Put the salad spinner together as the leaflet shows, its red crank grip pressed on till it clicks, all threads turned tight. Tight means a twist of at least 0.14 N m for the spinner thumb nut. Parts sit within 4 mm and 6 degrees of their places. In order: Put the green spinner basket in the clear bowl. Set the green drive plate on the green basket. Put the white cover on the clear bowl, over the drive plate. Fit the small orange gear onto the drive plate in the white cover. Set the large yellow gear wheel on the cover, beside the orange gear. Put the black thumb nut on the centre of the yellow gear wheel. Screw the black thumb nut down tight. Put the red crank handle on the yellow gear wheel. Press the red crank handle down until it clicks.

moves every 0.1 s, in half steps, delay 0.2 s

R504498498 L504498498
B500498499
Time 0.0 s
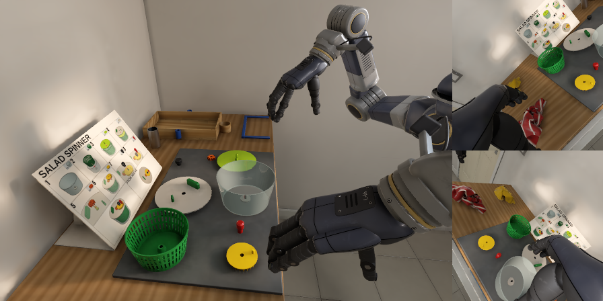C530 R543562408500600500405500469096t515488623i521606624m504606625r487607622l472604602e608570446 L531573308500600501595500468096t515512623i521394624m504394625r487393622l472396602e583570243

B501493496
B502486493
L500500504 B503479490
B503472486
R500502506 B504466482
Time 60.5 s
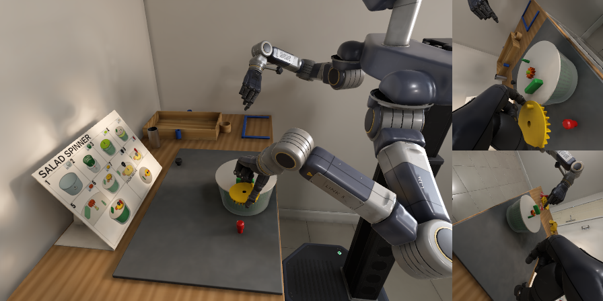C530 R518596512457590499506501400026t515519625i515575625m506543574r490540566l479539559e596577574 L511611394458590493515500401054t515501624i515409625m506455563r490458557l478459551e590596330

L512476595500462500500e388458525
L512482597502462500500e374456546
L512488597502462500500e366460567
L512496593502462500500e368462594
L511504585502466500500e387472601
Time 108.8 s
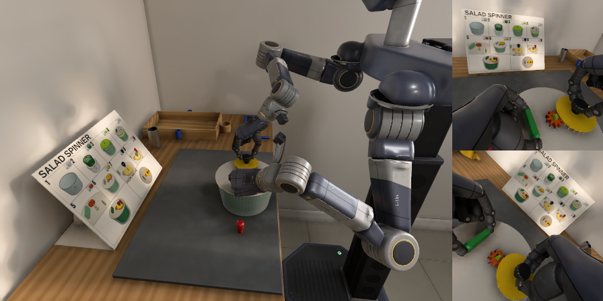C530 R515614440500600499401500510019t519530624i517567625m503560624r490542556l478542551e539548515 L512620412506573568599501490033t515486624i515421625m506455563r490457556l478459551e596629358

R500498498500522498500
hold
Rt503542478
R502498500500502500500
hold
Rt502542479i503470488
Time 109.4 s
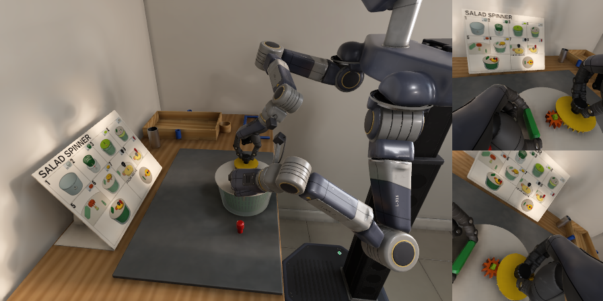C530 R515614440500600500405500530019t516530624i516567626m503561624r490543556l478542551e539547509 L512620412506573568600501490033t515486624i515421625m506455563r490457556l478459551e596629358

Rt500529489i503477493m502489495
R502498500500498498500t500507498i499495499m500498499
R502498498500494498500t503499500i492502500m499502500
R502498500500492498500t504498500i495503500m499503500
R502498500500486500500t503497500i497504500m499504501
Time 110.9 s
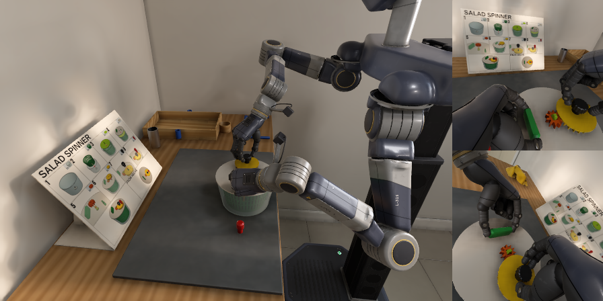C530 R515614439500600500419500441031t515524624i523569625m506569625r490541564l478540557e545549533 L512620413507573568599500490033t515486624i515421625m506455563r490457556l478459551e596629359

Rr500500501
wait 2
Rl500500501
R504500500
hold
R504500502
R504500502
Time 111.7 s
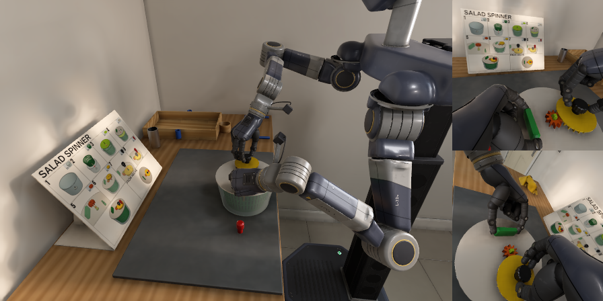C530 R515614439500600500426500433031t515524624i524569625m506569625r490541566l479539560e546551535 L512620413507573568599500490033t515486624i515421625m506455563r490457556l478459551e596629359

hold
Rt500501500i500499500m500499500
R502498500500502498500t500504500i500495500m500496500
R502498500500504500500
R502498500500508500500t500504500i500495500m500496500e498490494
R502498500500510500500t500501500i500499500m500499500
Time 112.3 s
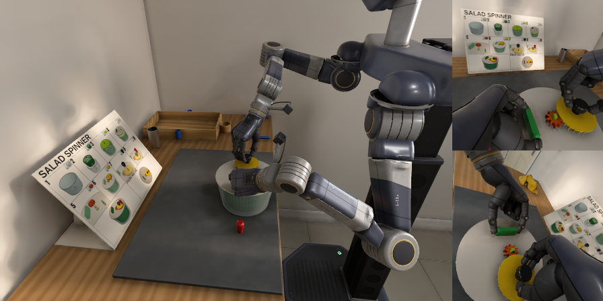C530 R515614439500600500425500434026t515526624i524566626m506566625r490541566l479539560e545551535 L512620413507573568599500490033t515486624i515421625m506455563r490457556l478459551e596629359

R502498500500524500500t502519495i498491497m500492497r500500498l500500498
R502498500500542500500t504535486i497483494m500484493r500500497
R502498500500562500500t506543479i497478491m499479490l501500497e484482455
R502498500500576502500r500500497
R502498500500584502500t509542479i496477491m499478489r500500497l501501498e476490420
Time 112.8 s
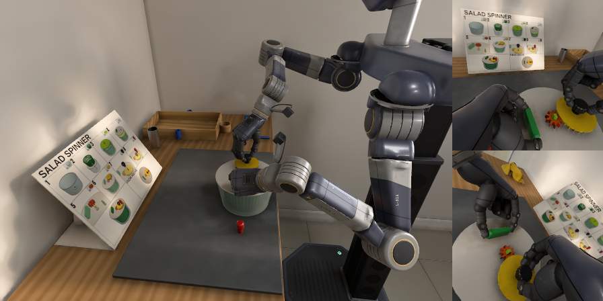C530 R515614439501600500411501455022t513528624i524564625m506565625r490541564l478540558e544549531 L512620413507573568599500490033t515486624i515421625m506455563r490457556l478459551e596629359

R500496502500586500500r500500497l501500498
R500496504500572500500t513541479m499477489r500500497l500500498e486498431
R502498504502550500500t516542479i497480492l500500498
R502498506502528500500t518542478r500501497l500500498
R503498506500512500500i496479491m506482491l500501498
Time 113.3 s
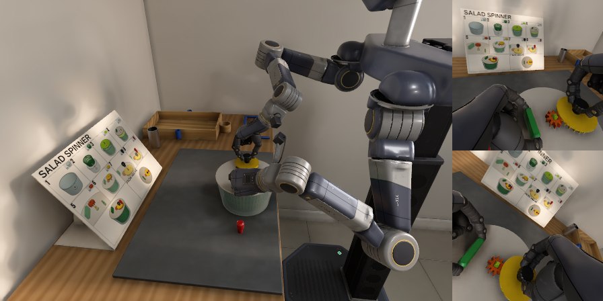C530 R515614439500600499403500523019t506529623i523561625m502564625r490540560l479540555e539546512 L512620413507573568599501489033t516486624i516421625m506455563r490457556l478459551e596629359

hold
Rt517541479i494478490r499501498l500501498
Rt515537483i495477490m501482491
R500498498500498500500t505518495i498488497m499492497r500501500l500500499
R502498498500494500500t497500500i500499500m498501500r501499501l500500501
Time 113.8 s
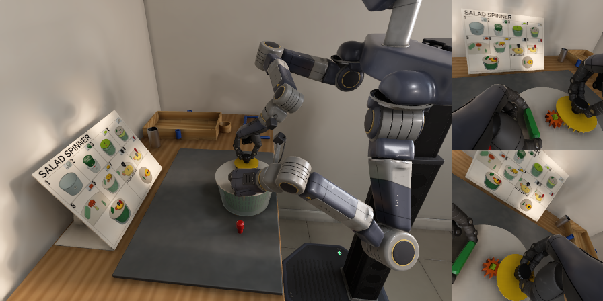C530 R515614440500600500405500531018t512530623i525565626m506562624r490542557l478541552e539547508 L512620412507573568599501490033t515486624i515421625m506455563r490457556l478459551e596629359

R502498498498492500500t497499499i499501500m499503500
R502498500498490500500t498498499i500502499m499504500
R502498500500468500500t499498499i500503499m499504500
R502498500500440500500t502496500i499504499m500506500r500499502l501499502e512496555
R504500502500424500500t505496501i498503500m502506500l501499504
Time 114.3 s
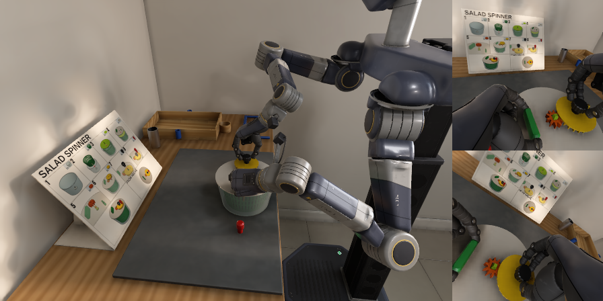C530 R515614439500600500403500524024t509527623i526567625m504565625r491541558l478541552e539547509 L512620412507573568599501490033t515486624i515421625m506455563r490457556l478459551e596629359

R504500504500422500500t505498501i498501500m502502500r499501505l500500503e522502580
R502498504500444500500t504500501m502500501r499500504l500500503
R502498502498476500500r500499503l500500503
Rr500499503l500500502
R502500500500500500500
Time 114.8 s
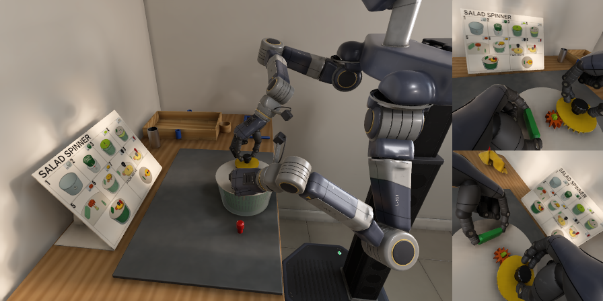C530 R515613440500600500406500466032t514523624i524570625m506570625r490540563l478540556e543547526 L512620413507573568599501490033t515486624i515421625m506455563r490457556l478459551e596629359

R502498500l500499501
Rt500501500m500498500r500501502l501499502
R502498502500502500500t500505500i500496500m500495500
R502500502500506500500m500494500
R504500502500508500500t501500500i500496500m500494500
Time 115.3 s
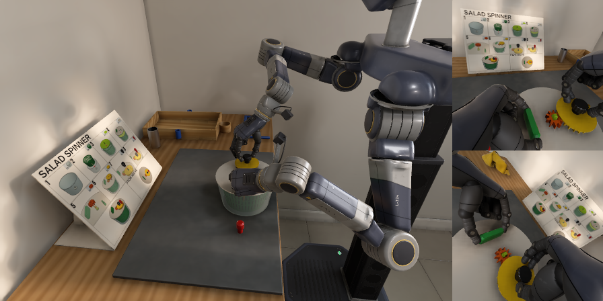C530 R515613439500600500406500466029t515524624i524569625m506568626r490540566l479539560e543547526 L512620413507573568599501490033t515486624i515421625m506455563r490457556l478459551e596629359

R504500502500508500500i500496501m500497500
R502500502500506500500t501503499i499500500m500498499
R502500502500508500500t502522494i498493497m500490495r500500498l500500498
R504500502500530500500t504537486i497485494m499483492r500500497
R502498502500558500500t506544479i497479492m499478489l500500497e485494443
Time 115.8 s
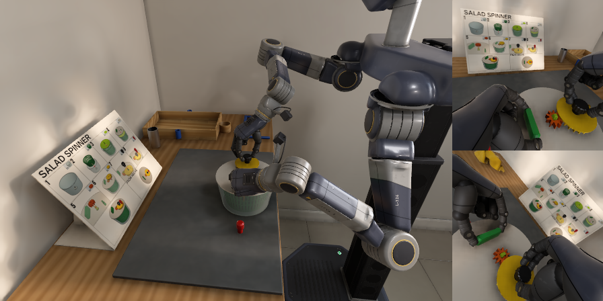C530 R515613440500600500404500472025t515525624i524565626m506564626r490540566l479539560e542547525 L512620413507573568599500490033t515486624i515421625m506455563r490457556l478459551e596629359

R502498500500572500500r500500497
R500498500500576502500t510542479m499477489r500500497l501500498e486496425
R502498502500554500500t514543479m497476488r500500497l501501498
R502498504502524500500t518543479r500500497l501501498
Rt520543478i497484493r500500497l500500498
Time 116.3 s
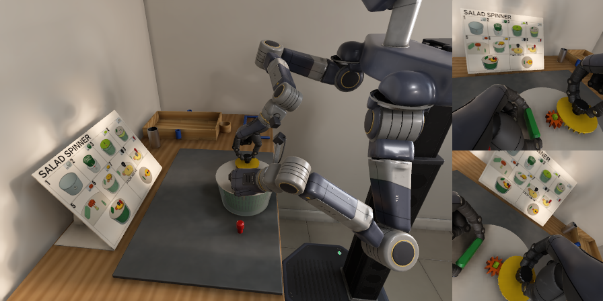C530 R515614439500600499403500525019t504529623i523561624m507564625r490540562l479540556e539546511 L512620413507573568599500489033t515486624i516421625m506455563r490457556l478459551e596629359

Rm503477488l500500498
R502496506t519539482i497484494m504479489r500500498 Lt500482498i501520497
R502496504500498500500t509518495i498492498m503491496r500501500 L502498498t500492499i500509499
R500496504500492500500t499499500i499499500m502502501r500500501l500500501 Lt500501500i501500500
R500494504500486500500t499498500i499501500m501503501 L502496500t500502500i500499500
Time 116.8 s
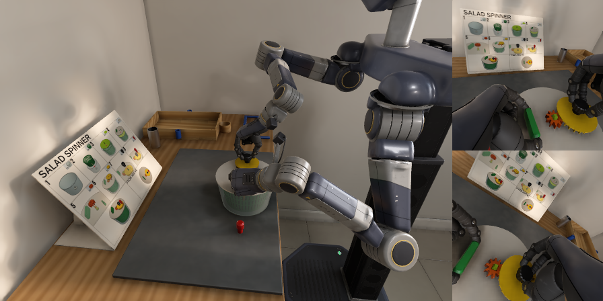C530 R515614439500600500405500530017t505530623i524562624m499561624r491540558l479540553e539546508 L512620413507573568599501489033t515486624i515420626m506455563r490457556l478459551e596629358

R502494504500482500500t499497500i499502499m500504500 L502494500t500503500i500498500
R504486502500486500500t500497500i499503500m499504500 L502484500500500500500t500503500i500496500
R504474502500492500500t504493500i500507500m501506500r500500502l500500502 L504470502t500509500i500491500m500501504r500501502l500501502
R503464512t507495501i500508501m503505500 L502456496492504501500t500507500i500493500m500501506r500502506l500502505
R504462526498498500500t508498501i500504500m504503500 L499446486482508505500m500500506r500501505
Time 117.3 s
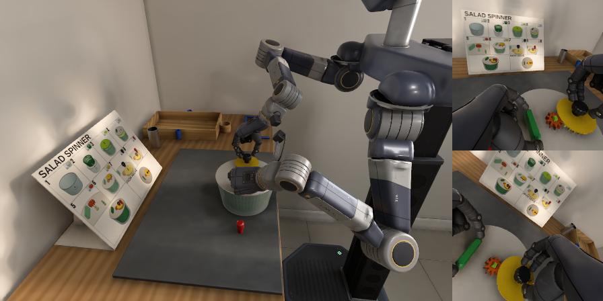C530 R515611440500600500402500519026t504526623i524566625m500566625r491540560l479540554e539546512 L512618412507573568599500490040t515490624i516416626m506455563r490457556l478459551e595628357

R505464539t506501501i500500501m503501500r499500502l500500502e516476543 L495448482475510508500m500500506r500501503
R506470547500496500500i500498500m503501500e520476548 L495454482477510508500i499500500m500501505r500500502l501500502
R504472545t502501500i500499500r500500502l500500502 L497470488486506505500m500501504r500500502
R505476537500498500500r500500502e513502539 L500488496r500500502l500500502
R504484524t501500500r500500502e508506527 Lm500500501r500500502l500500502
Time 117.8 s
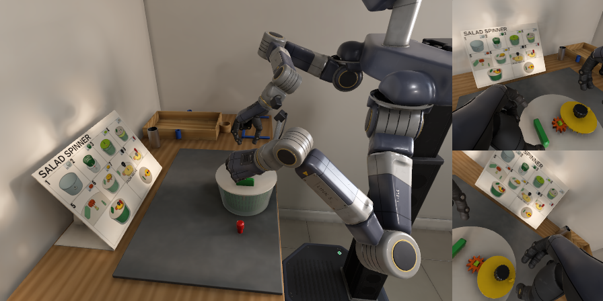C530 R515602449500600500401500516033t514523624i524571625m506571625r490540563l478540557e544539523 L511605407508584553598502482048t515496624i515411626m506457573r490459562l479461556e583614343

R503494510r500500502l500499501e501508510 Lm500500501r500500502
Re500502504 Lr500500502l500500502
hold
Rl501500501 Lr500501501
L504498502t500501500i501498500m500500502l501500500
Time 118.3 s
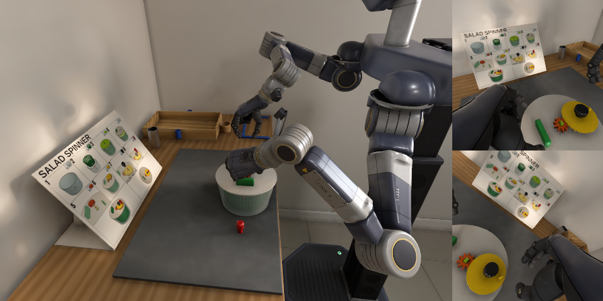C530 R515600452500600500401500516033t515523624i524571625m506571625r490540566l478539559e545540527 L510605407508584553598502482048t515496624i515411626m506457574r490459565l478461559e583614343

Lt499505500i503494500m499498515
Lt500510500i506488500m499486536
Lt500513499i506488499m499455546
Lt500511499i506491499m501442534
hold
Lm501476501
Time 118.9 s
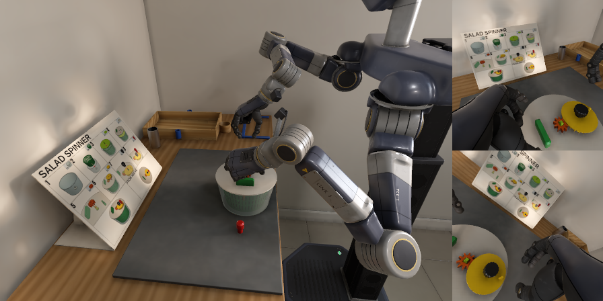C530 R515600452500600500401500516033t515523624i524571625m506571625r490540566l479539560e545540526 L511605407508584553598502482071t515506624i520398625m505442612r490460566l479461559e583614343

hold
Li500499500
hold
R504496504 L502500500498500500500t500491501i500507501m500504500
R504486520500498500500 L499504490492504501500t500483501i500512501m500512500
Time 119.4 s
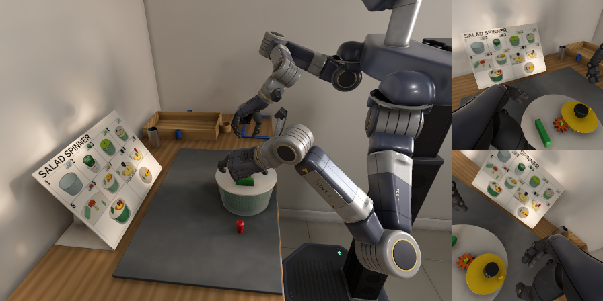C530 R515600452500600500401500516033t515523624i524571625m506571625r490540566l479539560e545540526 L511605407508584553598502482096t515512623i524394624m506394625r490460566l479461559e583614343

R505476541500496500500 L496510478484508503500i500511500m500512500e497482484
R507474565500496500500e526520568 L494526471477510506500t500487500i500507499m500512500e503484484
R507478585500496500500e539530585 L493542467473510508500t500486500i500508499m500512500
R508484599500494500500e558522595 L492552469471510508500t500485500i500511500m500512500
R509488607500492500500e570536598 L494554473469512508500t500487500i500511500m500512500
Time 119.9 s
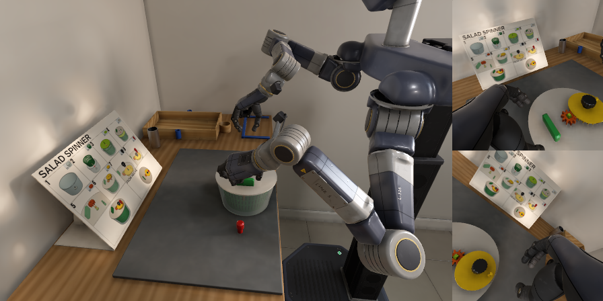C530 R516596460500600500401500514033t515523624i524571625m506571625r490540566l479539560e549541535 L510609402508590543597502477073t515495624i523408625m506407625r490460566l479461559e583611341

R509492609500492500500e578554597 L496556476469512508500t500497500i500512500m500512500
R509496609500494500500 L498558478471510508500t500499500i500511500m500507500
R508498603500494500500 L499556484475510510500t500499500i500505500m500505500
R508500593500494500500 L499550490477510510500i500503500m500503500
R507504581e579530543 L500542494479508506500t500501500m500501500
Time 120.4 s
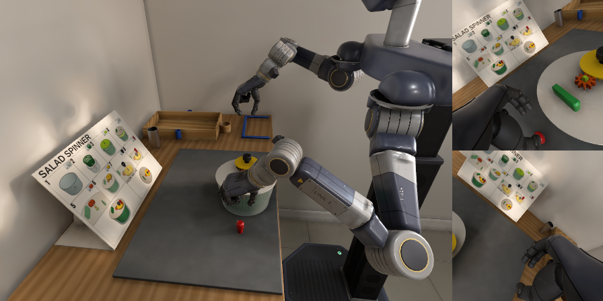C530 R517593488500600500400500507033t515523624i524571625m506571625r490540566l479539560e568552561 L507624394506598517594500466041t515481624i523425626m506425625r490460566l479461559e587613341

R504508569502496500500e568522532 L502534496484506505500t500496499i500504499m500503499
R504512552 L502520500492504503500t500498500i500501500m500501500
R505514539500498500500 Lt500494499i500503499m500503499
R504510520 Lt501488498i500506499m500506499r500500497l500500498
Lt500501500i500499500m500499500r500500501l500500501
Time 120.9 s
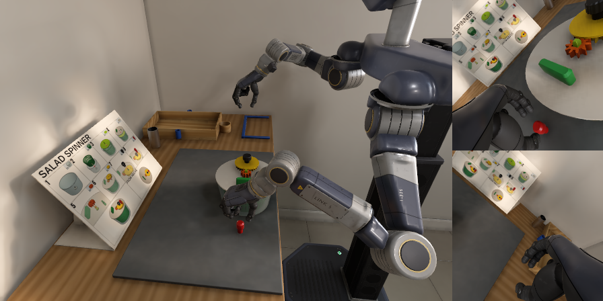C530 R518595509500600500400500503033t515523624i524571625m506571625r490540566l479539560e588560573 L507635392501600500592500460034t515478624i523430625m506429625r490460566l479461559e591615343

R502500500 Lt500504501r500500501l500500501
hold
hold
hold
R500498498
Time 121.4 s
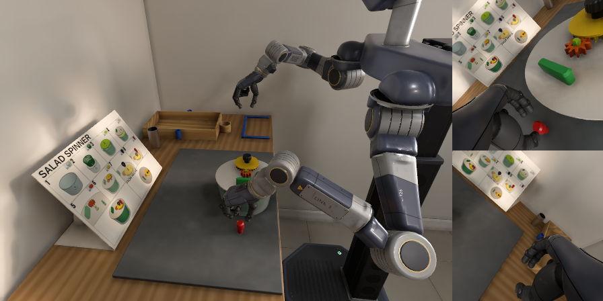C530 R518596512500600500400500502033t515523624i524571625m506571625r490540566l479539560e591562574 L507635392501600500592500460034t515477624i523429625m506428625r490460566l479461560e591615343

hold
hold
hold
L502510498500498502500
L502522498498498502500
L502526498
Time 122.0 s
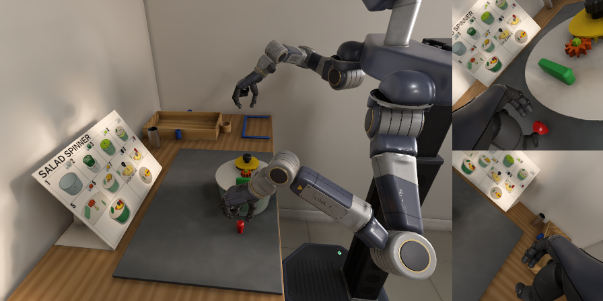C530 R517596512500600500400500503033t515523624i524571625m506571625r490540566l479539560e590562574 L507635392501600500592500460034t515477624i523429625m506428625r490460566l479461560e591615343

R502498500 L502526498
L500522498
L500518500
L502510500
hold
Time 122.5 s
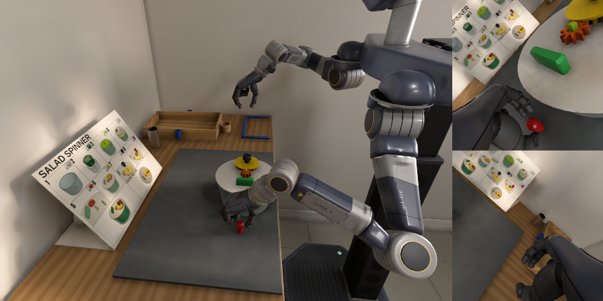C530 R518596512500600500400500503033t515523624i524571625m506571625r490540566l479539560e590562574 L507641391500600499592500461034t515477624i523429625m506428625r490460566l479461560e594618345

hold
Lt500496500i500503500m500503500
Lt500495500i500504500m500504500
Lm500504500
Lt500496500i500504500m500504500
Lt500496500i500504500m500504500
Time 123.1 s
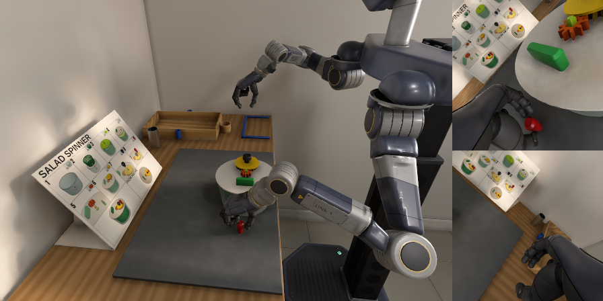C530 R518596512500600500400500503033t515523624i524571625m506571625r490540566l479539560e590562574 L507643391500600499592500461029t515475624i523431625m506431625r490460566l479461560e594619346

L502500498i500504500m500504500
Lt500497500i500504500m500504500
Lt500496500i500502500m500504500
Lt500501500i500499500m500504500
Lt500497499i500501500m500501500
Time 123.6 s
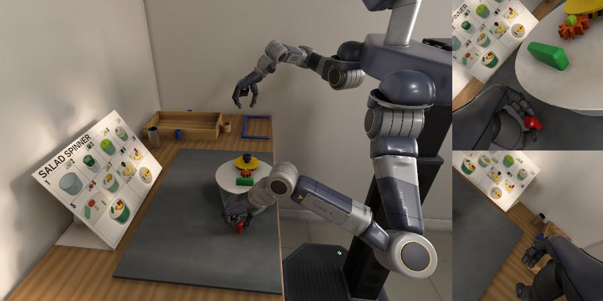C530 R518596512500600500400500503033t515523624i524571625m506571625r490540566l479539560e590562574 L507643391500600499592500461019t515470624i524436625m506437625r490460566l479461560e595619346

Lt501490497i499505499m500503498r500500498l500500498
Lt501486496i499506498m500504497r500500497
L502496500t501490497m500504498l501500497
L502482500t501489497m500505498r500500497
L502464500r500500497l501499497
